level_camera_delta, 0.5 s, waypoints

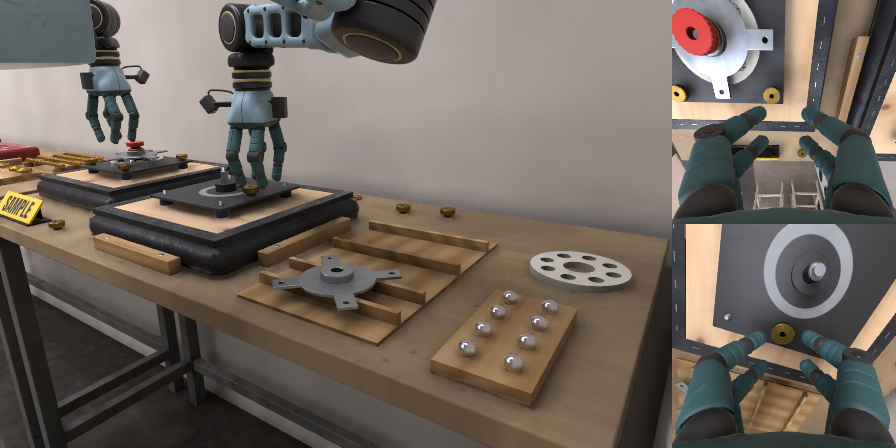R -129 153 767, -1 100 1, 29 0 96, 36, tips 18 -26 131, 19 26 131, -19 26 131, -19 -26 131. L -455 106 999, -1 100 0, 80 0 -60, 36, tips 18 26 131, 19 -26 131, -19 -26 131, -19 26 131. Base. Camera 255, -1 30 95, 100 3 0

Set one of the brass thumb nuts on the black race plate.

R503516498t500500500i500501501m500500500r500500500 L500500500500500499501i500499500m500500500r500500499 B500500500
